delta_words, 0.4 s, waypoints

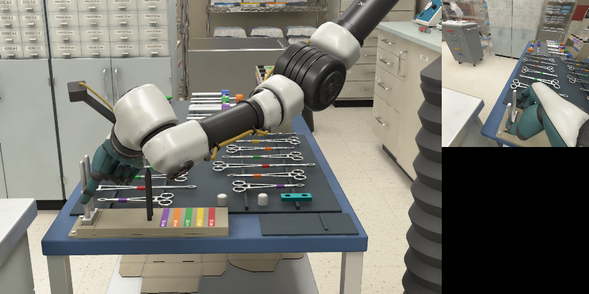R -225 357 880, -53 85 1, 2 0 100, 21, tips 15 22 124, 15 70 125, 6 45 63, -10 43 56, -22 41 51. Base. Camera 426, 0 31 95, 100 1 0

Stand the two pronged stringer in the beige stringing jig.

R down 8 tipaway 0 close 15t502523494i503477493m500500500r500500500l501499501 B500500500
